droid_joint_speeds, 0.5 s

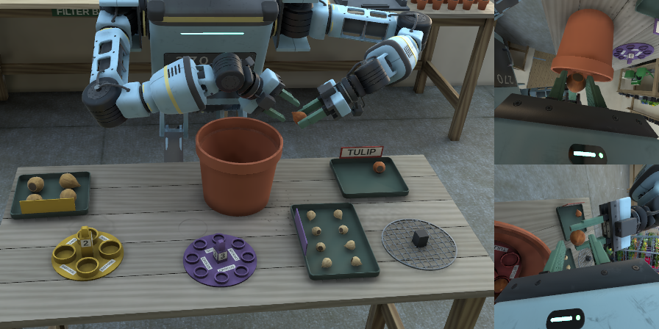R joints 100 9 -69 102 -90 60 81, 392 176 1007, -18 78 -61, 0 62 79, 44. L joints 108 81 -84 125 -47 53 -63, 392 216 978, 1 -82 -58, 100 1 0, 35. Torso joints 395. Base. Camera 1711 -146 1780, -81 14 -58, 13 99 5

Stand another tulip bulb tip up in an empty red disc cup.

[-0.04, -0.12, -0.07, -0.14, -0.09, -0.07, -0.04, 0.60, 0.00, 0.00, 0.00, 0.00, 0.00, 0.00, 0.00, 0.71, 0.000, 0.000, 0.000, 0.000]
